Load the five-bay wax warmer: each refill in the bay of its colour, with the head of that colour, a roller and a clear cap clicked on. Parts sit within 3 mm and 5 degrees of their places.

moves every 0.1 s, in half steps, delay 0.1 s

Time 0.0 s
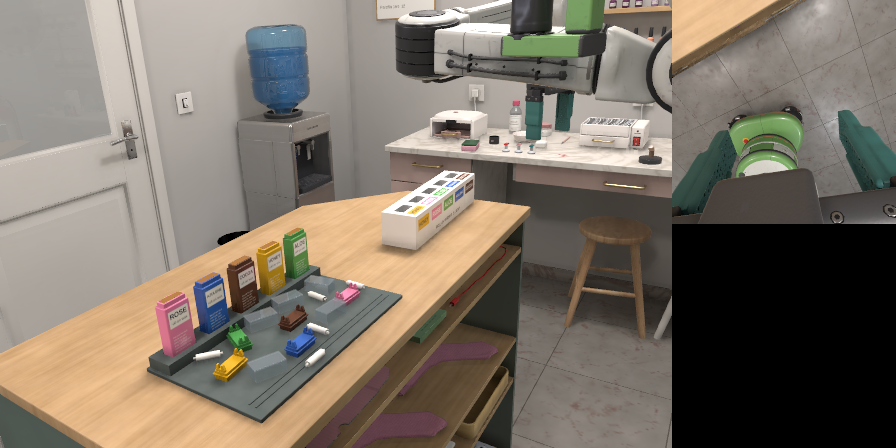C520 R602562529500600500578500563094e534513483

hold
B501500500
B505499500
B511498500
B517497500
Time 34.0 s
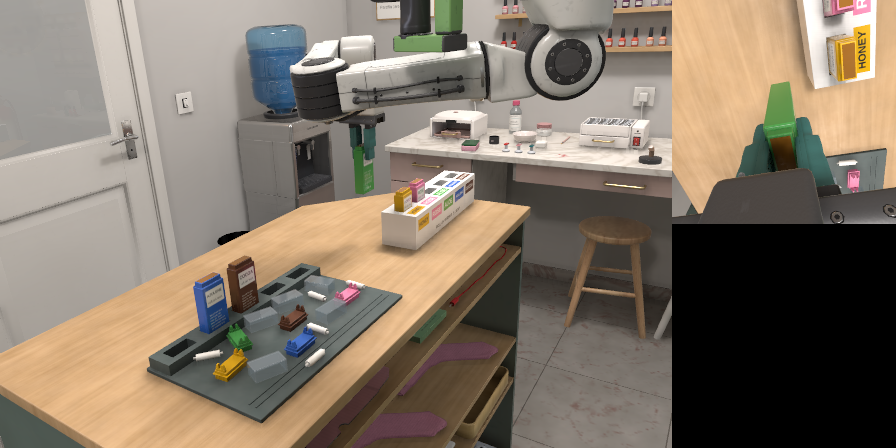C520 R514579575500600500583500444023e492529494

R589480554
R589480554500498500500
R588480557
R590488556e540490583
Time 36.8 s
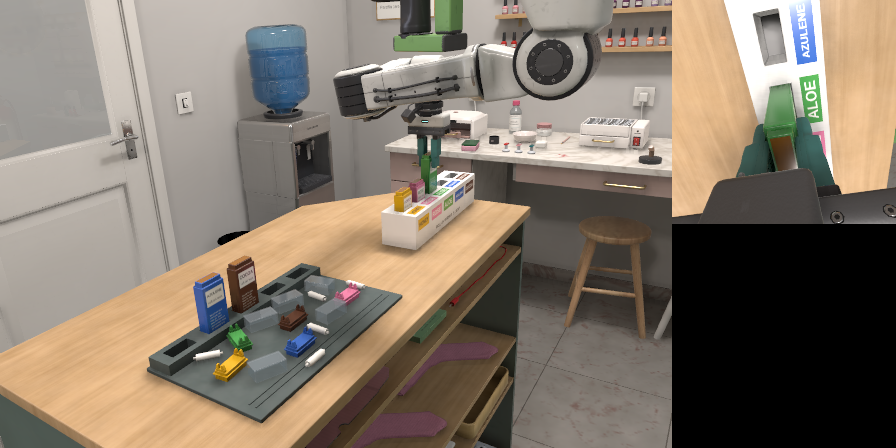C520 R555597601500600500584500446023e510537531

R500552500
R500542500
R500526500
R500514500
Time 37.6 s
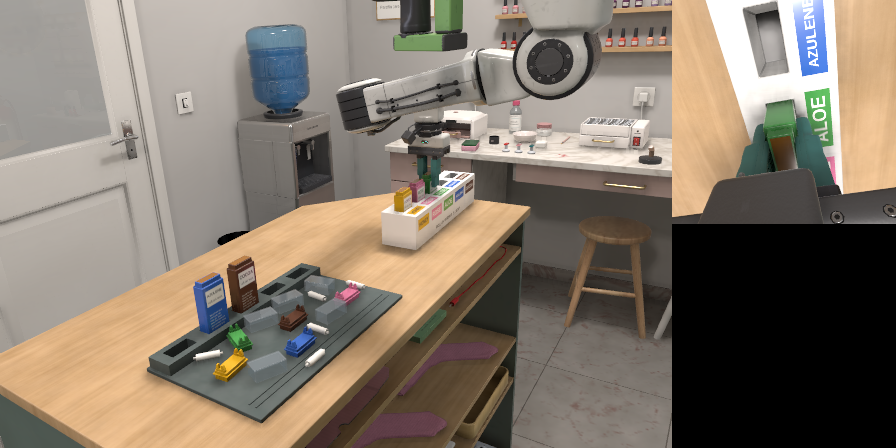C520 R554607601500600500584500446023e511543530

R502500499498500501515
hold
hold
hold
R500500500
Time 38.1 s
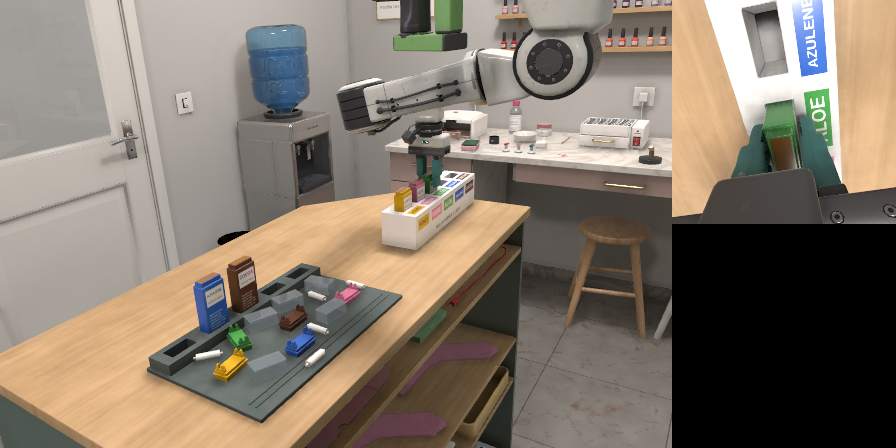C520 R554607601500600500584500446038e511543531

hold
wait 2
R500482500
R497464497
R485444482
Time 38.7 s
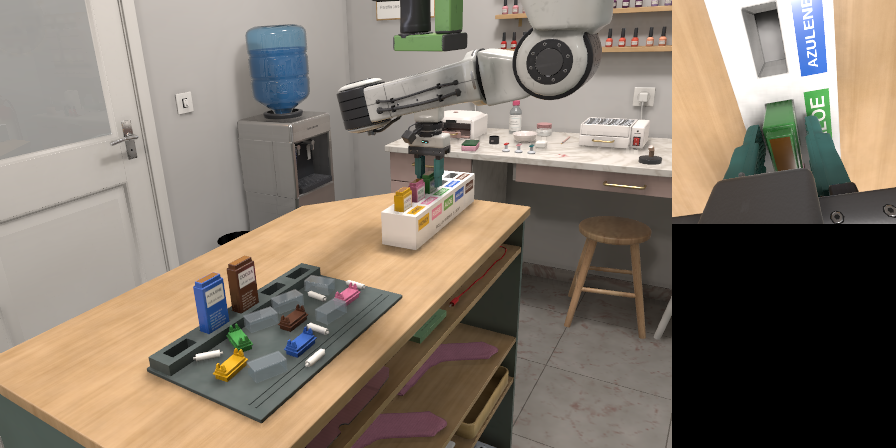C520 R554606601500600500584500446038e511542531

R470436464e465464464
R448448442e454470440
R433470425500502500500e447482415
R426488417
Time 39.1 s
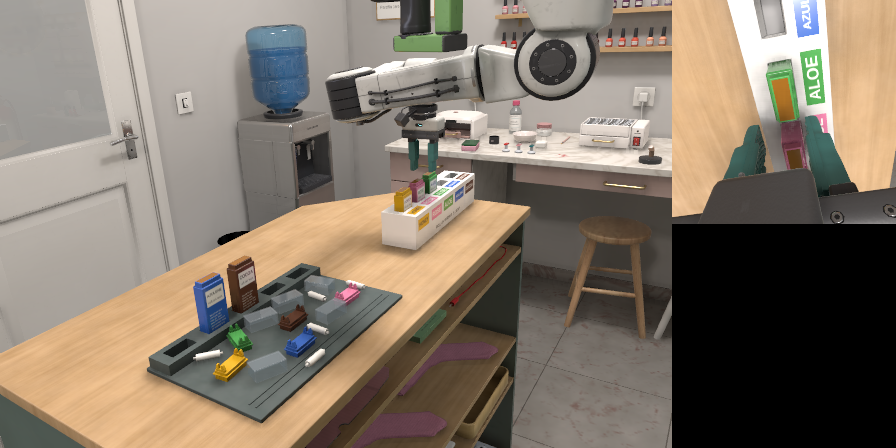C520 R548594594500600500584500446038e505536524

R426496417
R426500417
R426502417e469500396
R426502417e476496396
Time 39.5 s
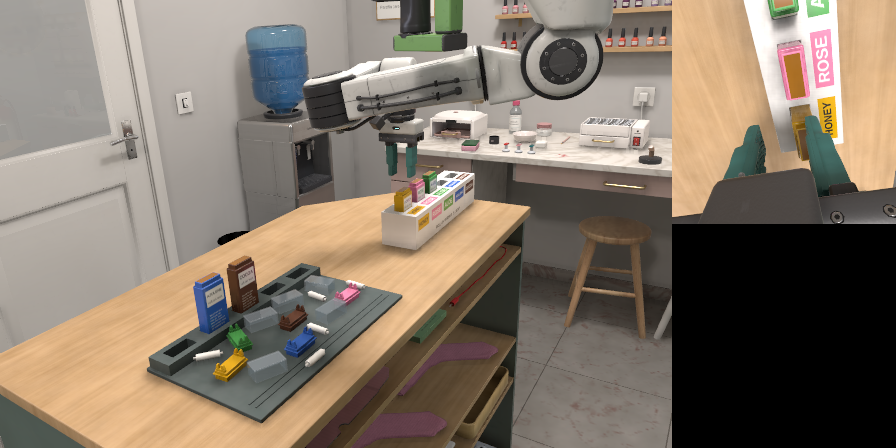C520 R532593576500600500584500445038e495536502

R426500417500502500500e482492396
R426500417e488492395
R426500417
R426500417
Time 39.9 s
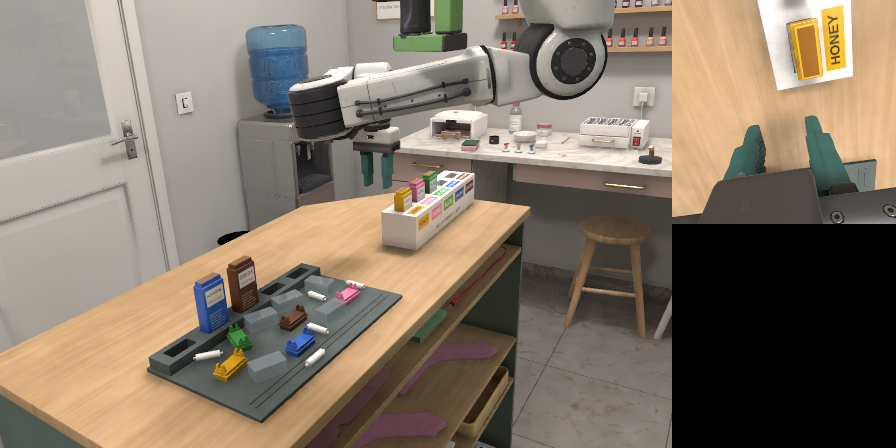C520 R517593558500600501583500444038e491535479

R426502417
R426502417e512492408
R426500417498502501500e516488411
R426500417e520494416
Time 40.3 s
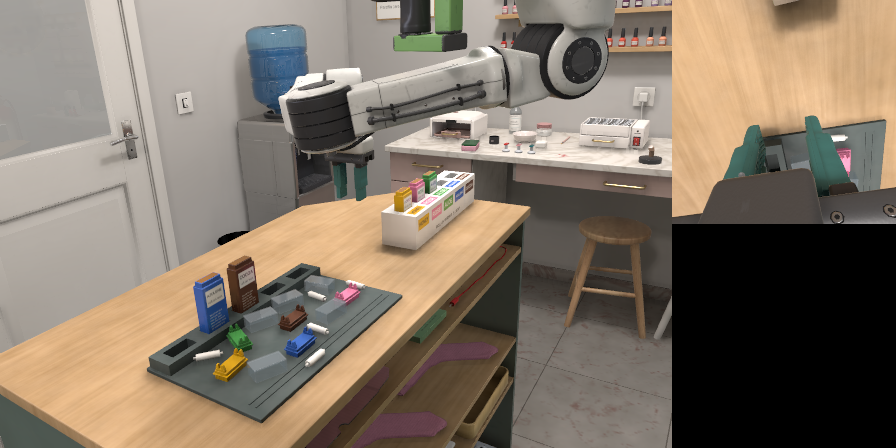C520 R499594538500600500583500444038e494534454

R426502417e525510420
R426500417e526506428
R426500417e527500434
R426502417e526494439
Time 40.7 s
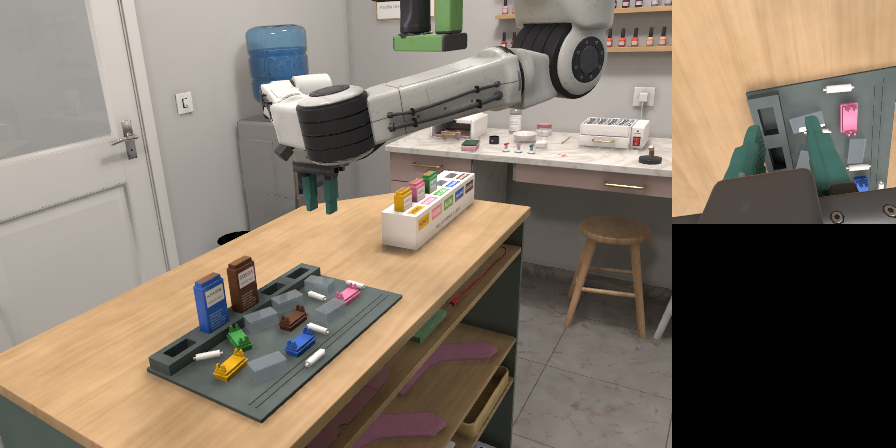C520 R485594523500600500583500444038e498535441

R426500417500502500500e525494448
R426500417e524494455
R426500417e521492460
R426502417e520502467
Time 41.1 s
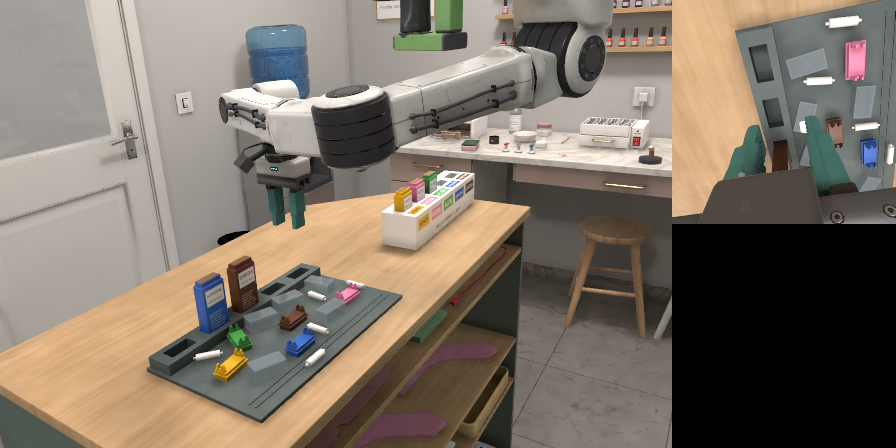C520 R469594505500600500582500443038e503534430

R426500417e518510474
R428502416e514502480
R426502417e510496486
R427504419e502494495
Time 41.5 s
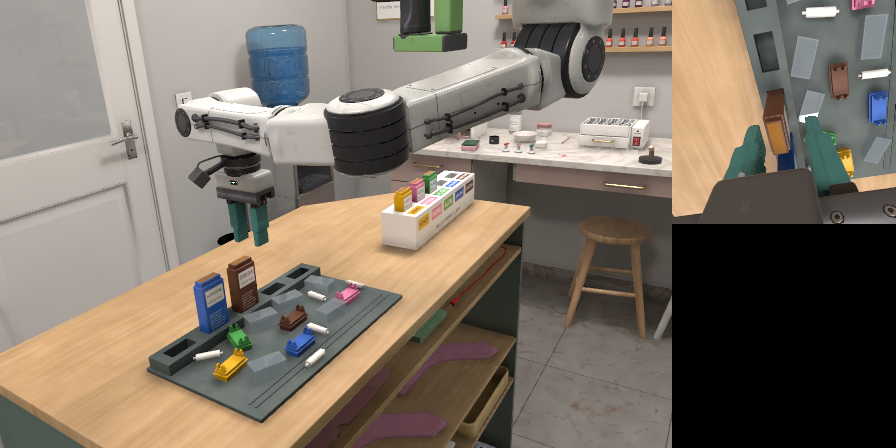C520 R453595487501600500582500443038e507534424

R433508425500502500500e500498500
R451514444e499500503
R470516466
R486510486499500503500
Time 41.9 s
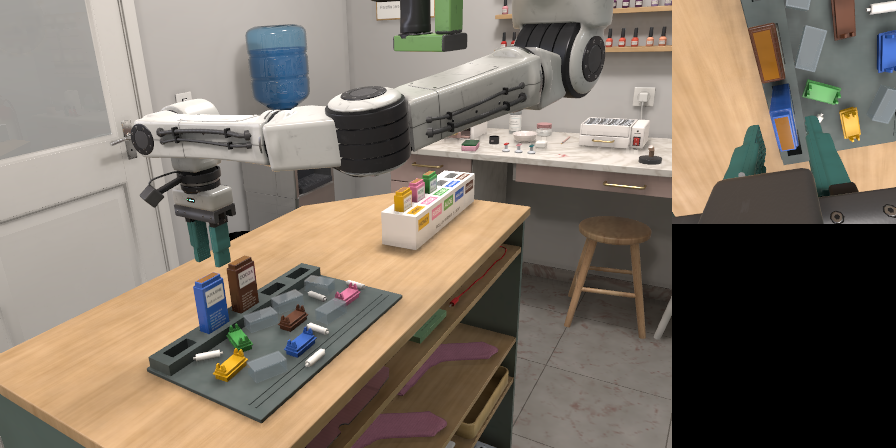C520 R440596472501600501582500442038e507534424

hold
hold
hold
R502500499
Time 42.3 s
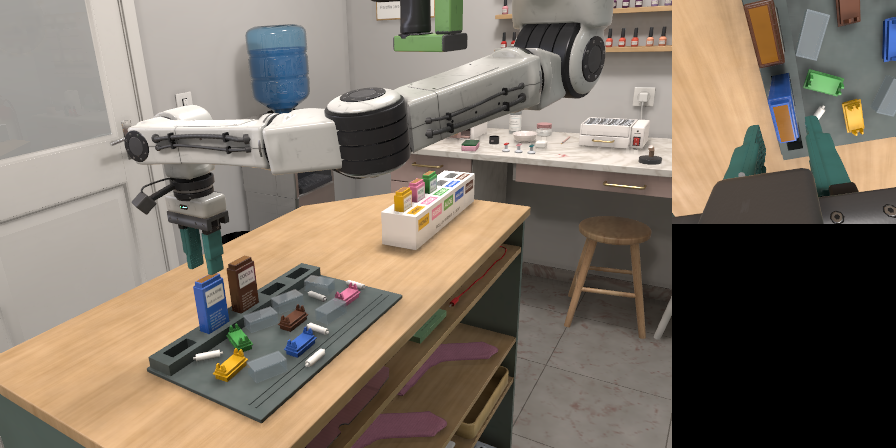C520 R438598470500600500582500442038e507534424

R502502499
R500514500
R501526502
R501542502
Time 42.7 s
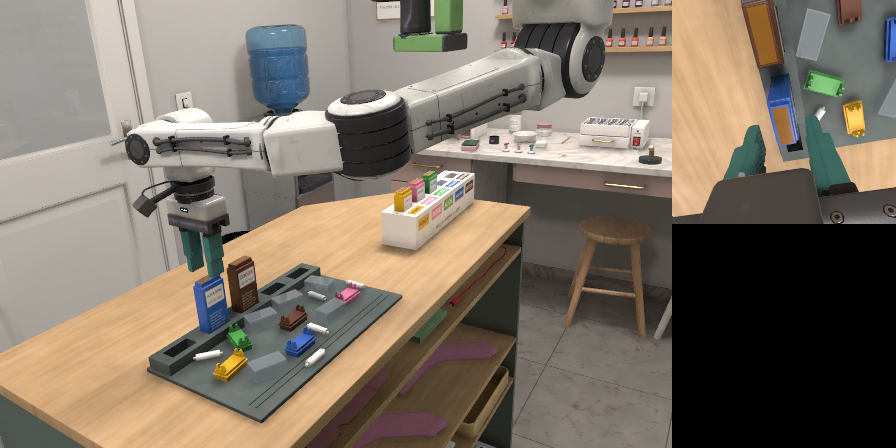C520 R438600470500600500582500442038e507535424

R500550500
R500544500
R500530500
R500514500
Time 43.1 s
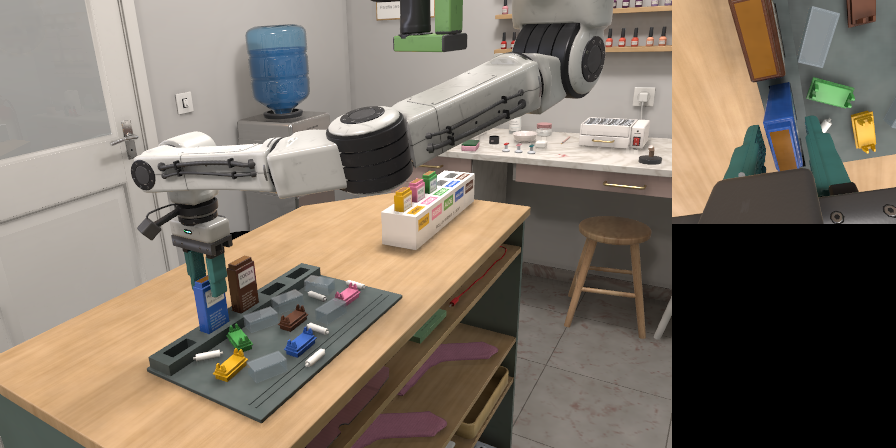C520 R438609470500600500582500442038e507541426

hold
hold
R500498500500500500462
hold
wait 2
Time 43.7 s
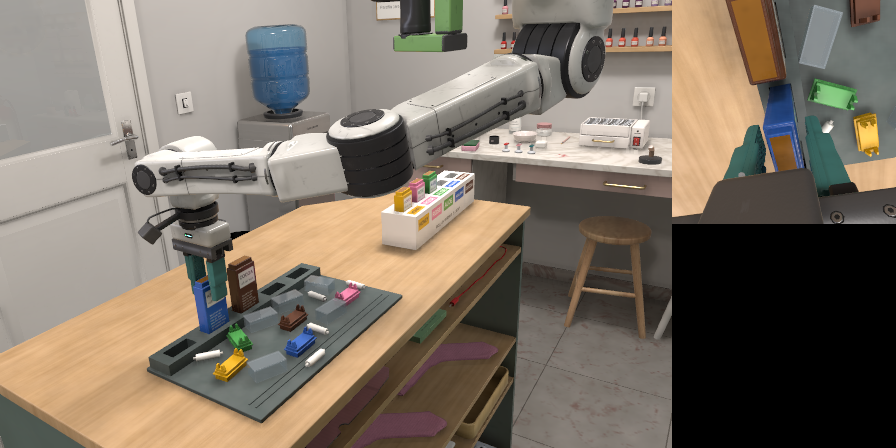C520 R438610470500600500582500442038e507542426

hold
R502500499
hold
hold
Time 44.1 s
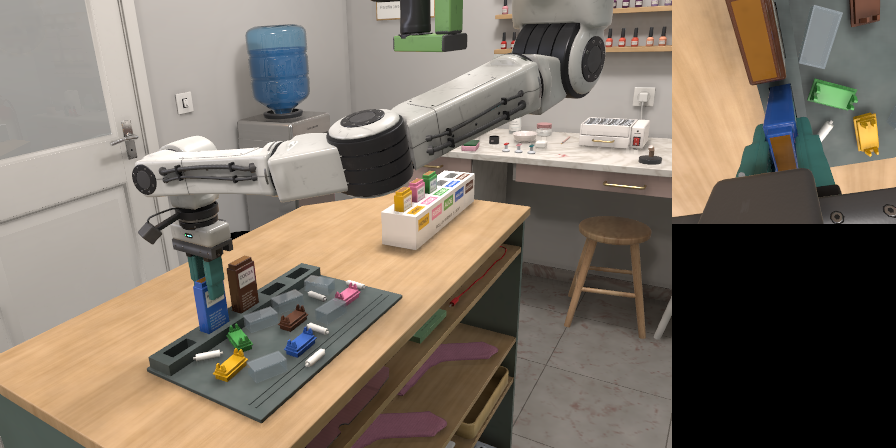C520 R438610470500600500582500442023e507542426

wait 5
R501502502
hold
hold
R500484500
R500464500
R500430500e496458491
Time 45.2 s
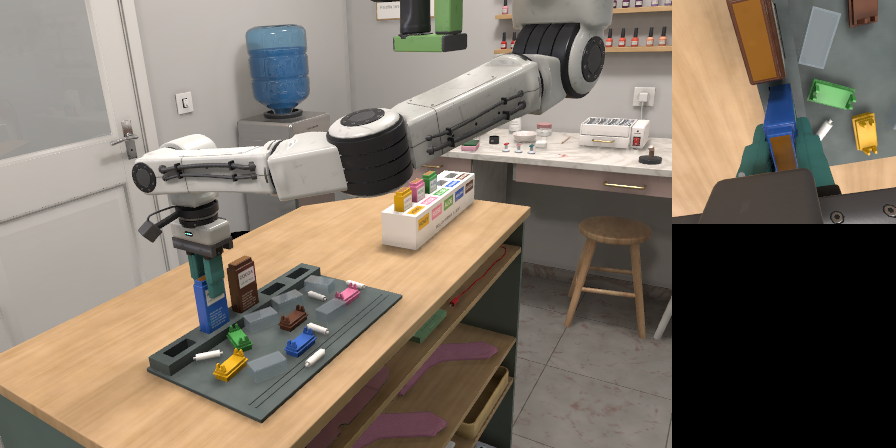C520 R438608470500600500582500442023e507541426

R501404502
R504388505
R513390512
R529402532e497474499
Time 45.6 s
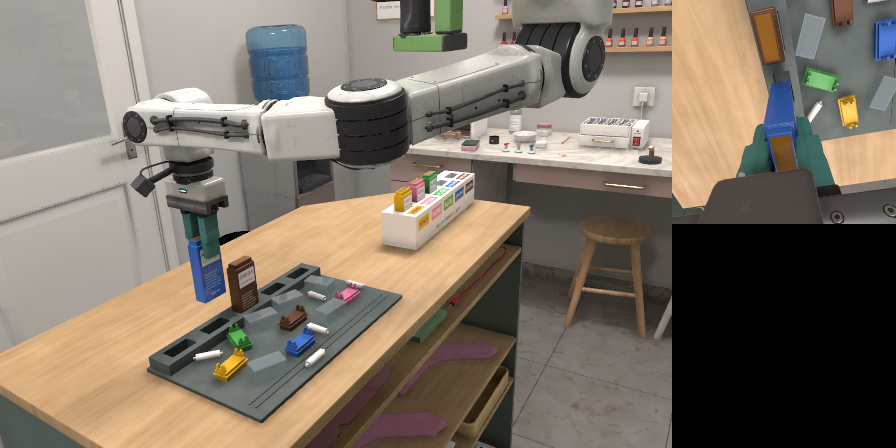C520 R439588471500600500582500442023e507531424

R546420553e497492503
R560442569e492504512
R568458577499498498500e492510514
R572474584e488506519
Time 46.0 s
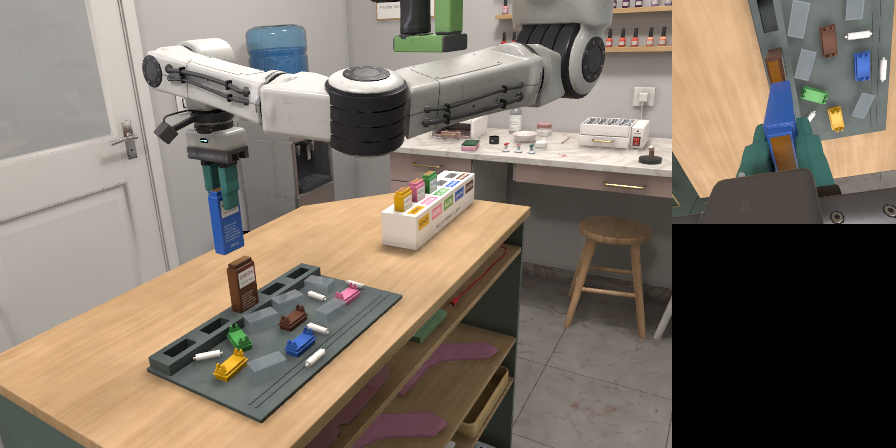C520 R449573483500600500582500442023e506528424

R573486586e485512527
R575492585e484522532
R573496586e481520539
R573500586e479508540
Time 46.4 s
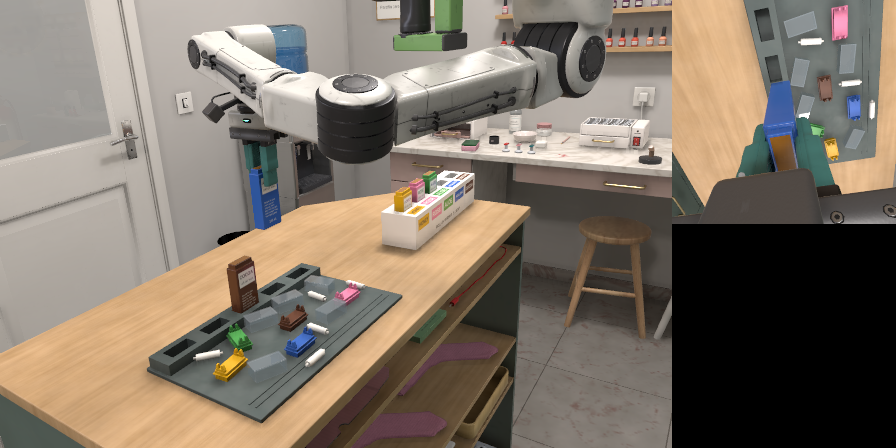C520 R466570503500600500582500443023e502532431

R575500585500498500500
R575498585
R575498585
R573500586
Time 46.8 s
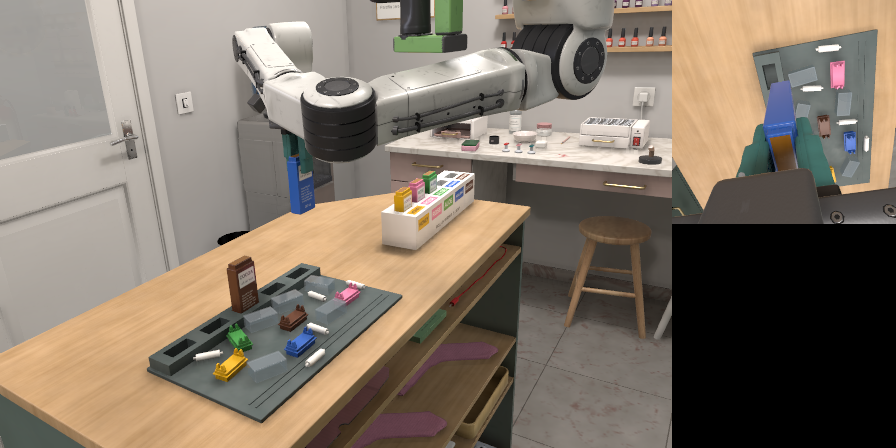C520 R480570519500600500583500444023e498533439

R573500586e477502575
R575500585e479498581
R575498585e481492580
R573500586e484480587
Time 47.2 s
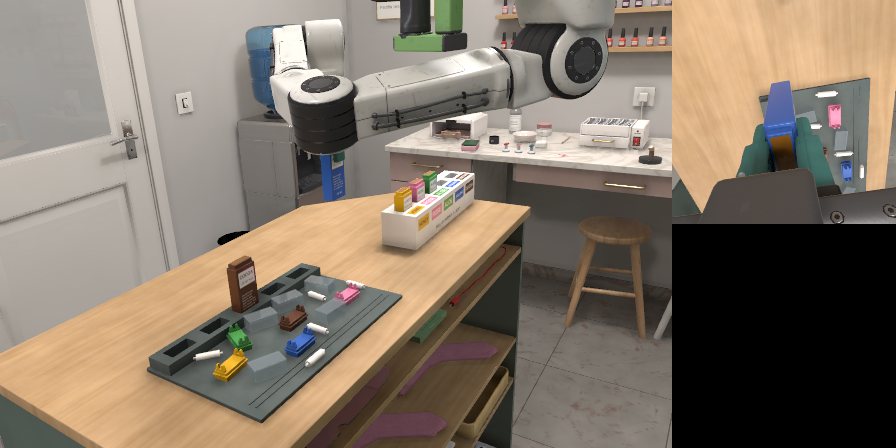C520 R496570537500600500583500444023e493533455

R572500584e488486588
R574498583e494490598
R575498585502498499500e500494603
R575498585e506492602
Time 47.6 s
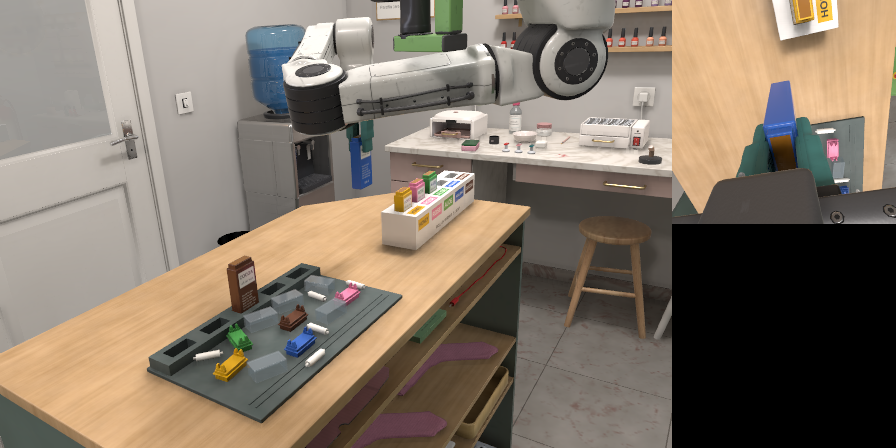C520 R511570555500600500583500444023e491531475

R574500583e510464599
R572500584500500500500e515448597
R573498586e522468599
R573496586e530482602
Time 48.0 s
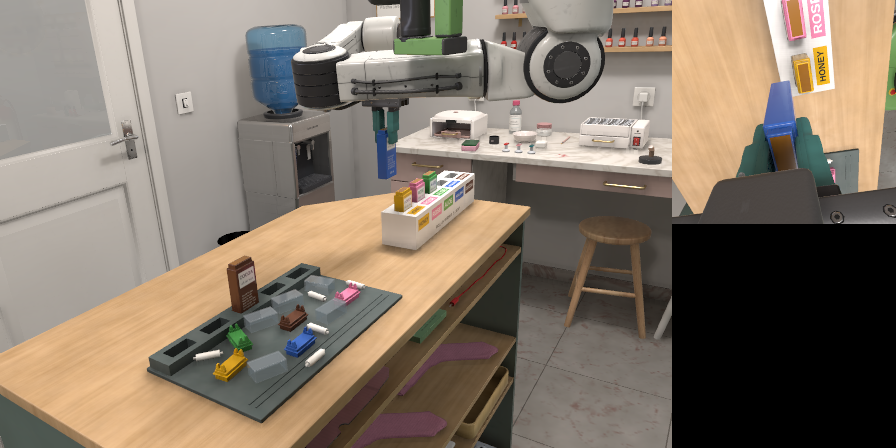C520 R527570573500600500583500444023e492525496

R574504583e537494597
R573498586
R575498585502498499500
R575504585
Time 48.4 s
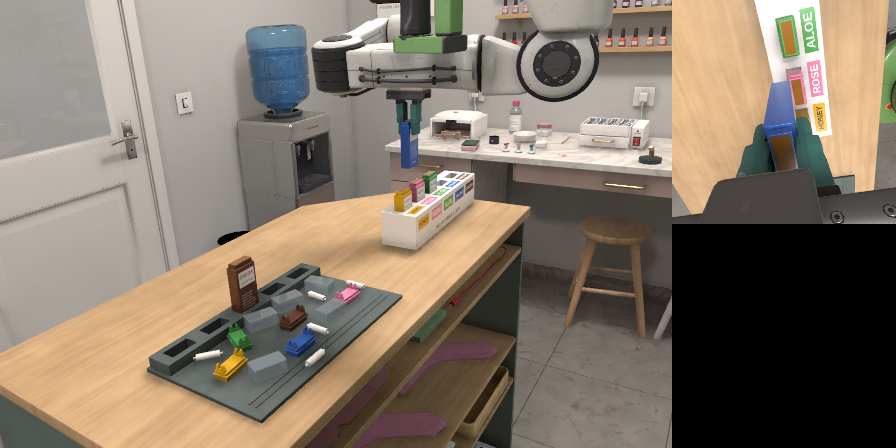C520 R543570592500600499583500445023e500522518

R572504584e561494588
R572514584
R568526579501500502500
R553554561
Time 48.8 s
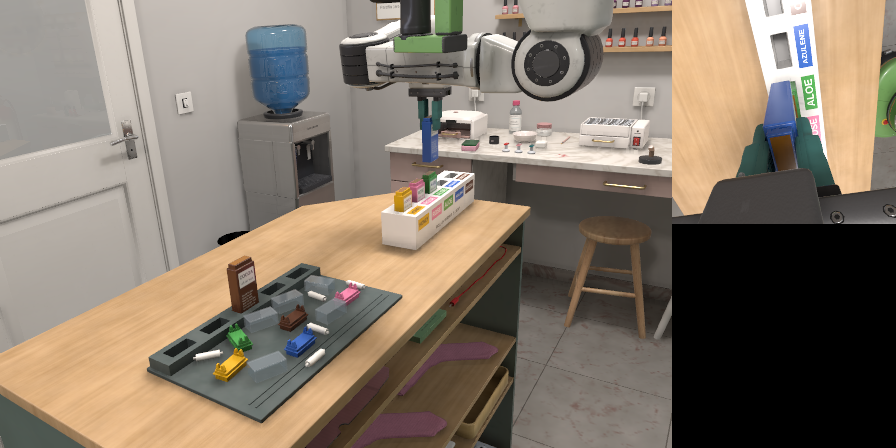C520 R558573609501600500584499445023e513522537

R536572540
R516568520e517534511
R504548505e505520502
R499524498
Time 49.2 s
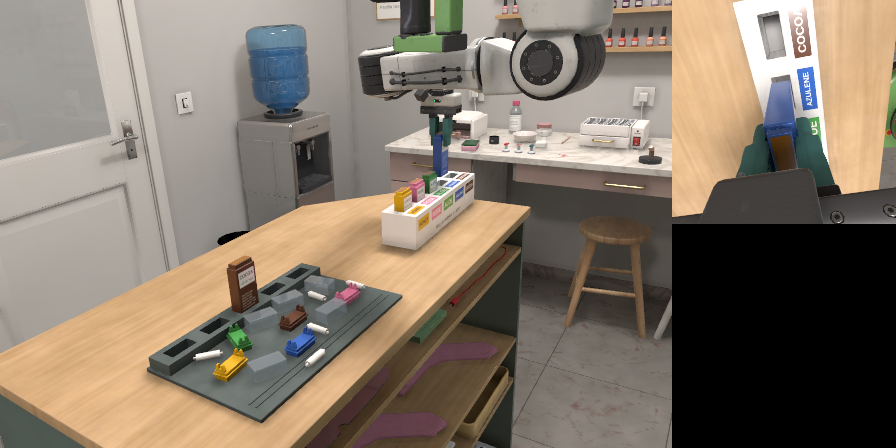C520 R565587617500600500584500445023e523529546

R499510498
hold
hold
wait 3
R499496498
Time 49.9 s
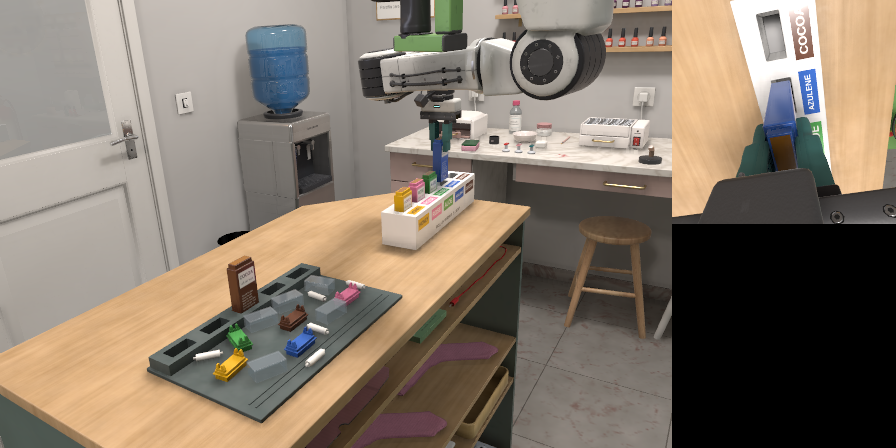C520 R565588617500600500584500445023e523530546

hold
hold
hold
R502504499500498500500
R502508499
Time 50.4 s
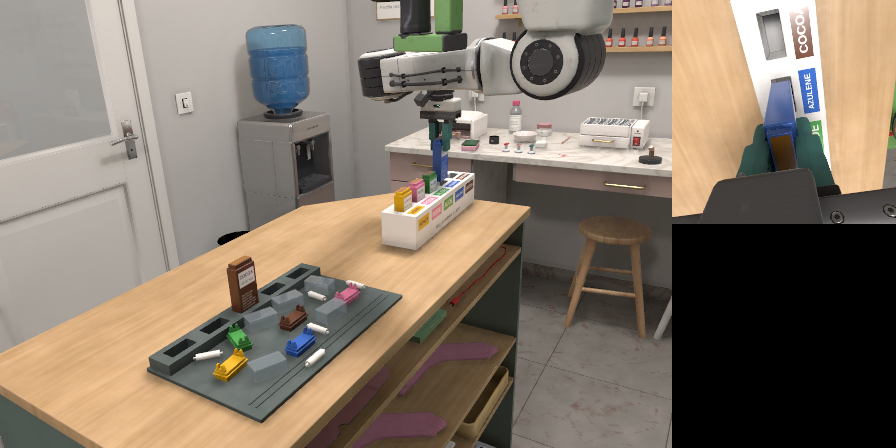C520 R564588617500600500584500445023e523530546

R502512499500498500500
R500516500
R500524500
R500532500
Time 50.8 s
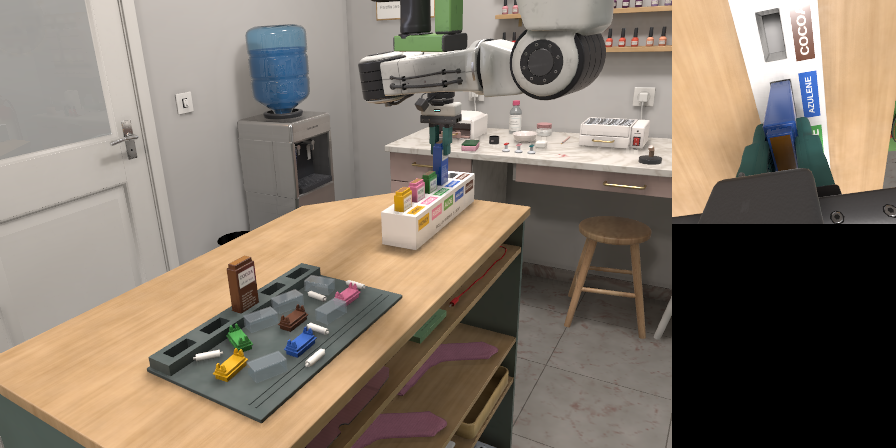C520 R565591617500600500585500447023e523531546

R500546500
R502554499
R502552499e503522497
R500540500
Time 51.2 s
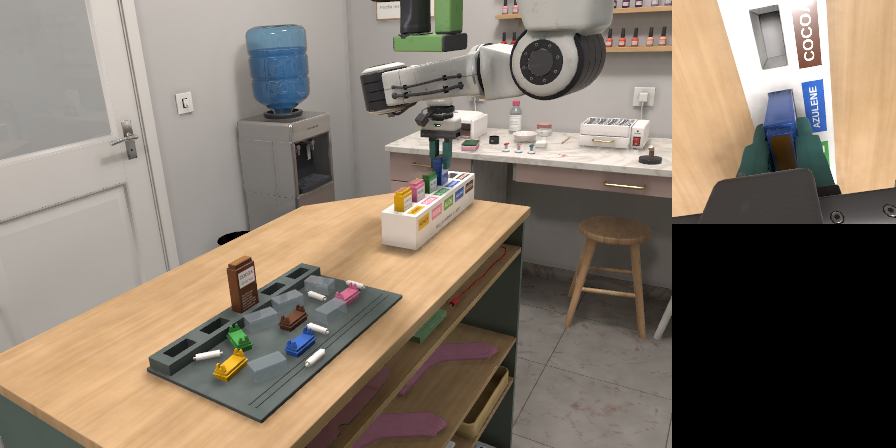C520 R565602617500600500584500446023e524537545

R500526500
R500516500
hold
hold
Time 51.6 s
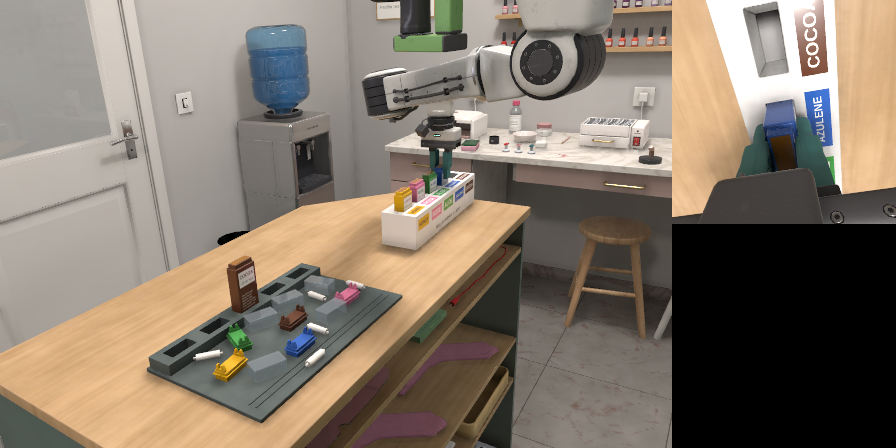C520 R565607617500600500584500446023e524540545

R499500498500500500515
hold
hold
hold
hold
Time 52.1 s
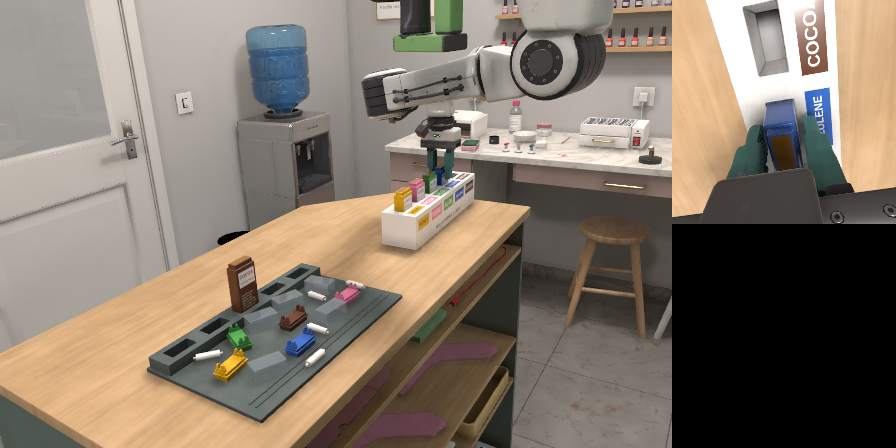C520 R565607617500600500584500446038e524540545

hold
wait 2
R500482500
R497464499
R485444484
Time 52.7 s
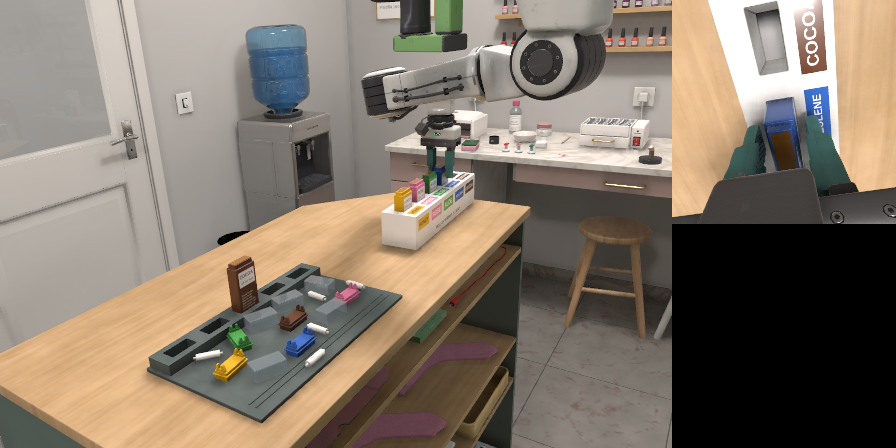C520 R565605617500600500584500446038e524539545

R470436464
R448448442e438470444
R436472426e429480426
R428488416
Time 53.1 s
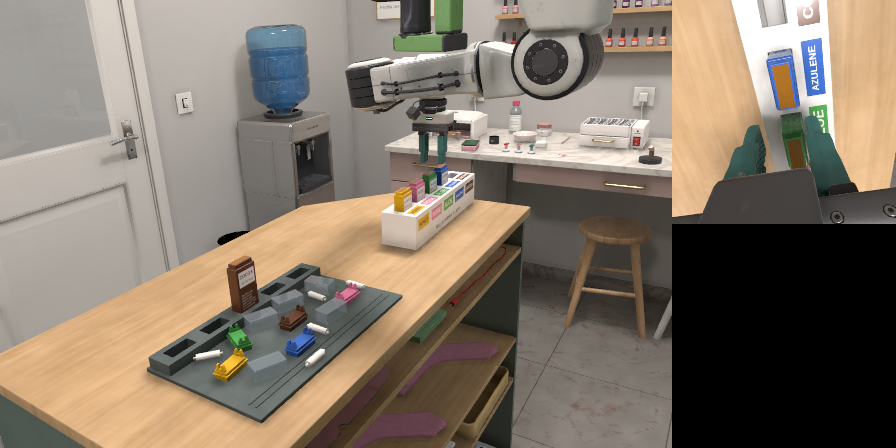C520 R557594608500600500584500446038e516534539

R427496414
R426500417500502500500
R426502417e450500406
R426500417e455496404
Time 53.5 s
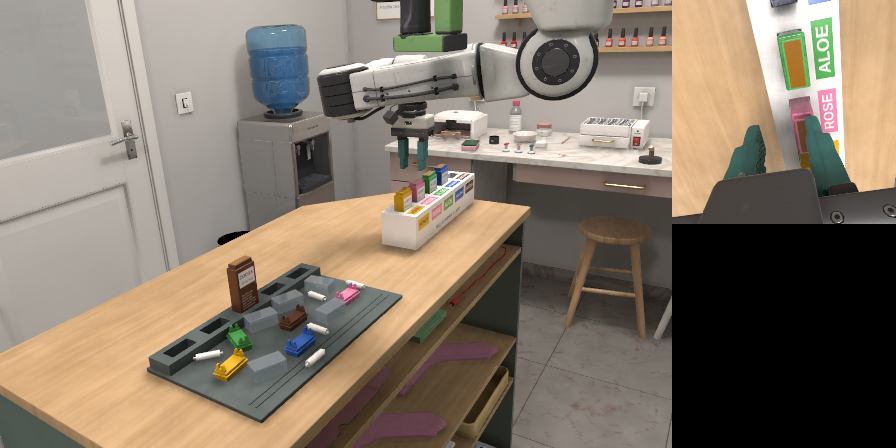C520 R541593590500600501584501446038e502534520

R428500416e461494402
R428502416497502499500
R426502417
R426502417
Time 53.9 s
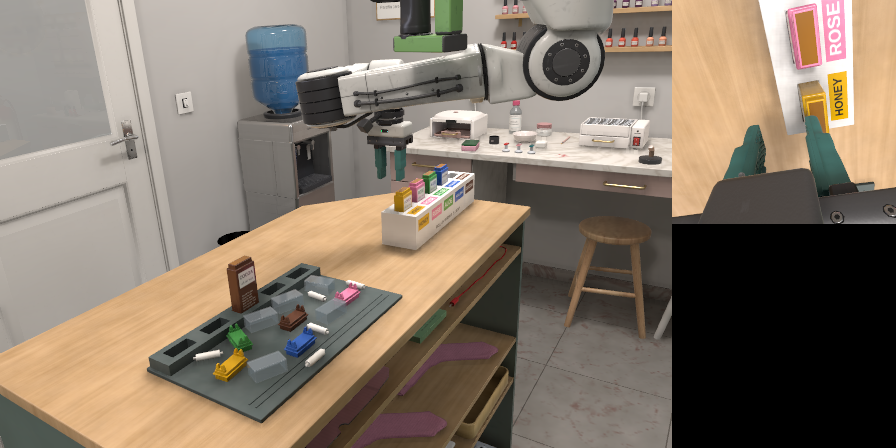C520 R523593570500600500584500445038e493534493

R426500417e486496396
R428500416e493490402
R426500417e499492400
R426502417e506508404
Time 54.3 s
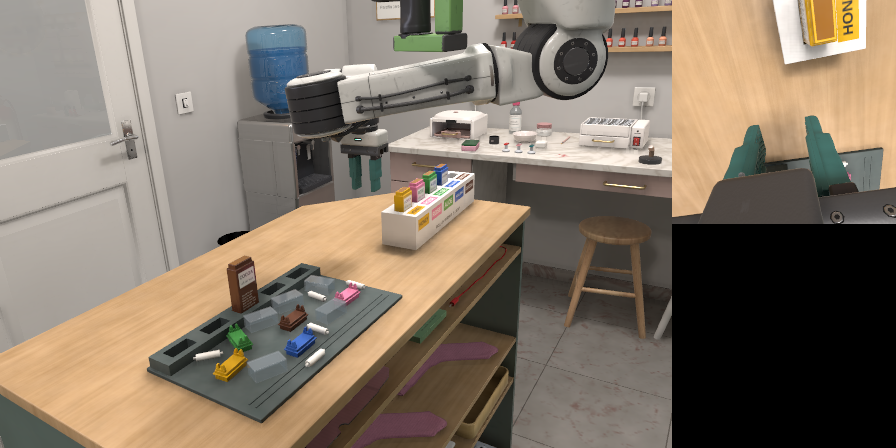C520 R510594554500600500584500445038e491533477

R426502417
R428502418500502500500
R428500418
R426500417
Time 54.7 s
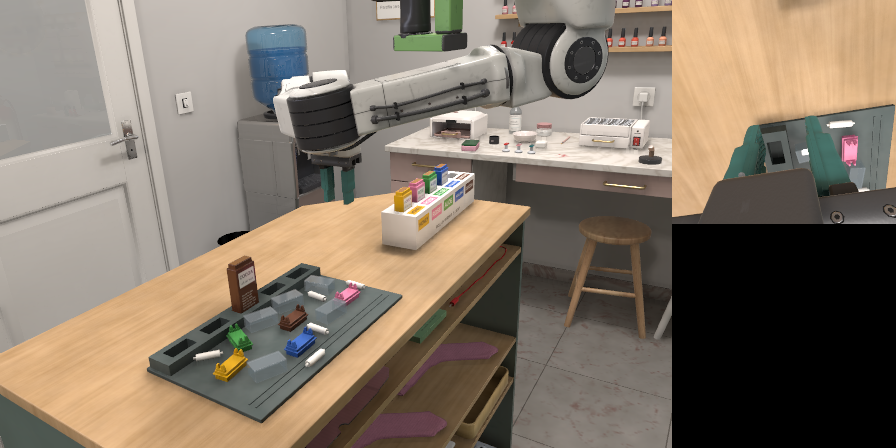C520 R494594537501600500583500444038e493534456

R426500417
R426502417
R428502416
R428500416
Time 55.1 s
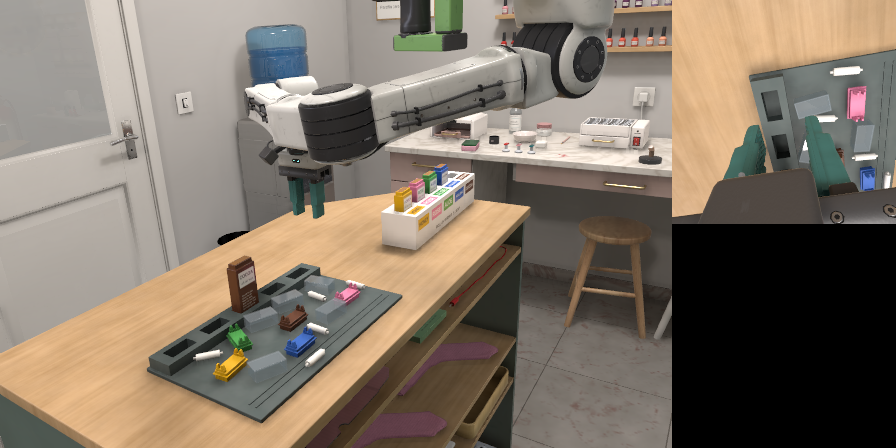C520 R476595517501600500583500444038e499534437

R426500417
R427502419499502503500
R428502418
R428504418e512492476
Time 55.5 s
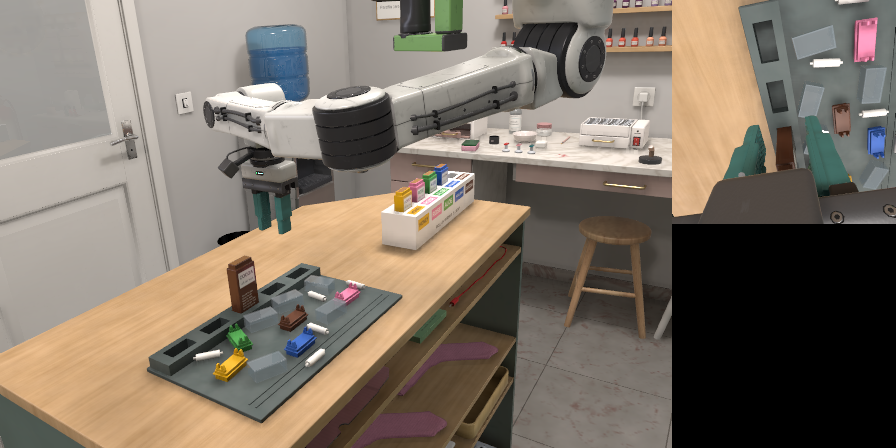C520 R461595499500600500582500443038e504534429

R432508423500500500500e510492481
R451514444
R470516466
R488512485
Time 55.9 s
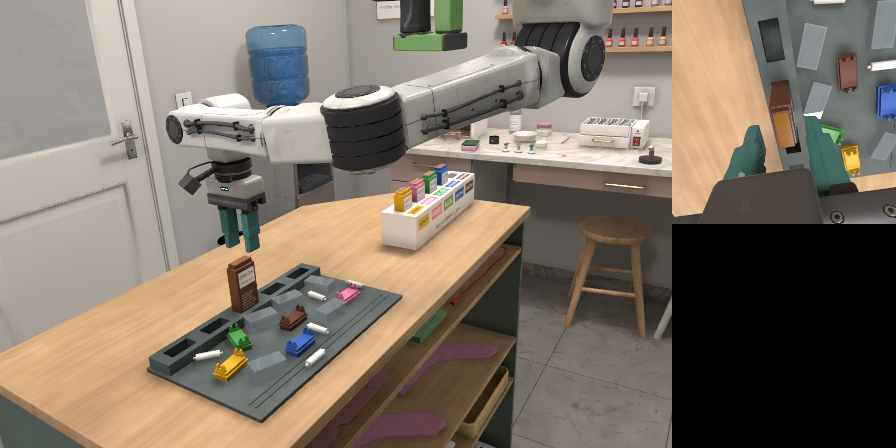C520 R450598487500600500582500443038e506534426

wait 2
R500498500
hold
R501506502500502500500
R499518503
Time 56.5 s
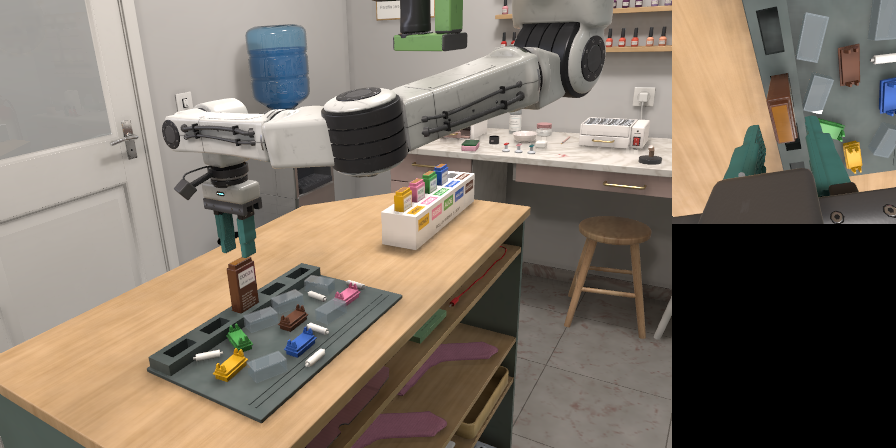C520 R449598486500600500582500443038e506534426

R499534503500502500500
R500548500
R500548500
R502536499
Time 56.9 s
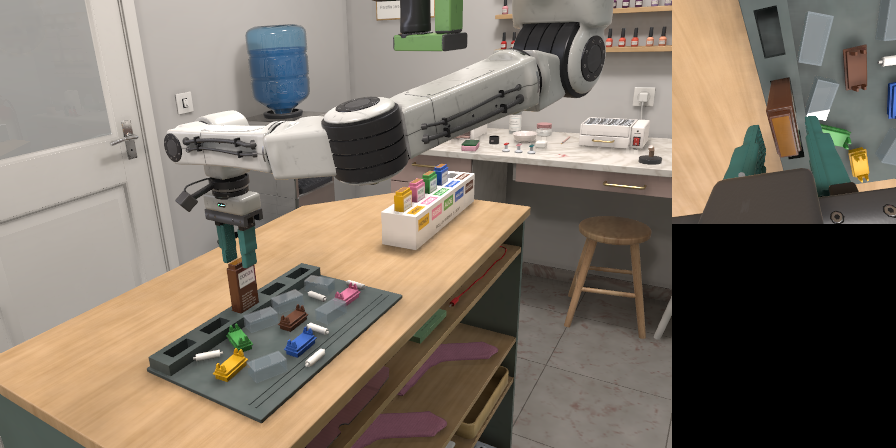C520 R449605486500600500582500442038e506538427

R500522500
hold
hold
hold
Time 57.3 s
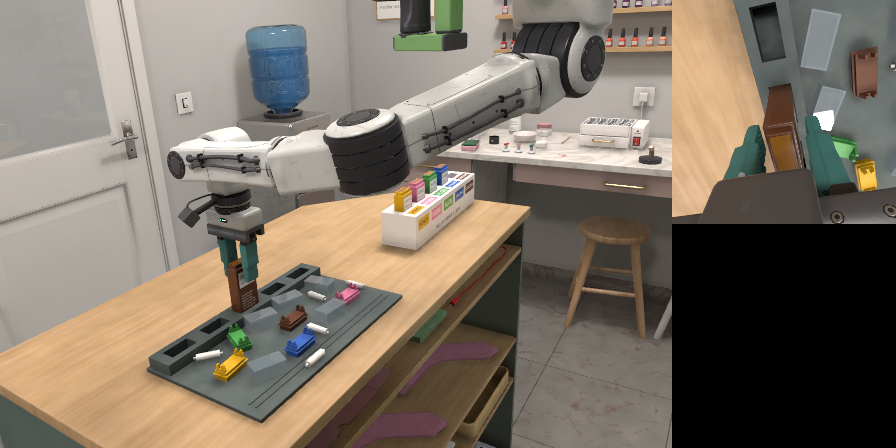C520 R449610486500600500582500442038e506542427

R502498499500500500462
hold
hold
hold
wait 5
